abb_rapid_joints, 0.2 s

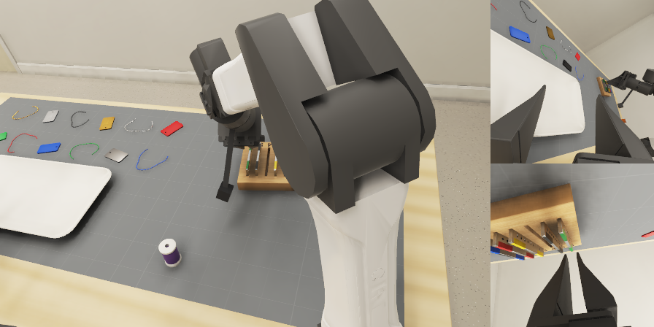R joints 32 13 112 15 110 23, 454 -102 60, 70 3 -72, -3 100 1, 14. L joints -61 -2 145 61 19 107, 301 375 120, 76 -58 -30, -28 -71 65, 75. Camera -74 -237 527, 70 19 -69, 16 -98 -11
T_ROB_R: MoveAbsJ [32.2,13.4,111.8,14.7,110.4,23.0], vmax, fine, tool0;
T_ROB_R: g_MoveTo 14.1;
T_ROB_L: MoveAbsJ [-61.1,-1.5,144.9,61.0,19.1,107.3], vmax, fine, tool0;
T_ROB_L: g_MoveTo 75.0;

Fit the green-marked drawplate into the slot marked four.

T_ROB_R: MoveAbsJ [32.3,13.6,111.8,14.7,110.6,23.1], vmax, fine, tool0;
T_ROB_R: g_MoveTo 14.0;
